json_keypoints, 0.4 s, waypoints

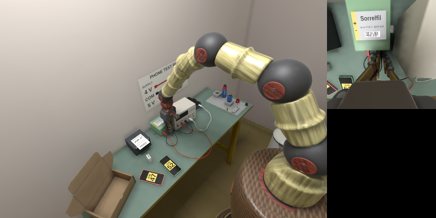R 635 -202 48, 2 -1 -100, -30 -95 0, 8. Base. Camera 203 426 844, 46 -63 -63, -86 -49 -14
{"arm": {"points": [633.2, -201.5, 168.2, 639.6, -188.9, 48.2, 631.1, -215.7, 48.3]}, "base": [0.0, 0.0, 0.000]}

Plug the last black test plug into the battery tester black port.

{"arm": {"points": [651.2, -206.0, 173.6, 662.1, -197.1, 53.8, 654.6, -220.8, 54.0]}, "base": [0.1, 0.0, 0.000]}
